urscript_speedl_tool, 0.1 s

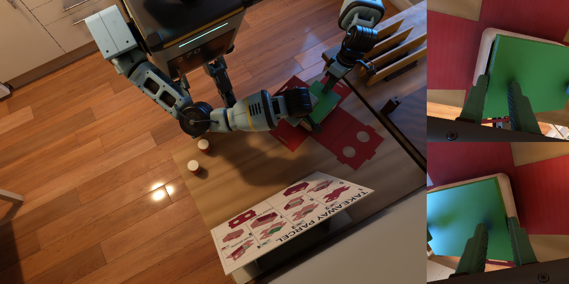R 205 958 498, 24 92 30, -69 38 -62, 26. L 303 955 597, -28 94 -21, -66 -34 -67, 26. Base. Camera 1038, -10 91 39, 99 11 0

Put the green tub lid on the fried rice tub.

speedl(in_tool([-0.008, 0.010, 0.020, 0.00, 0.00, 0.00]), a=5) # right
rq_move(199) # right
speedl(in_tool([0.007, -0.010, 0.018, 0.00, 0.00, 0.00]), a=5) # left
rq_move(199) # left
set_base([0.000, 0.000, 0.00])
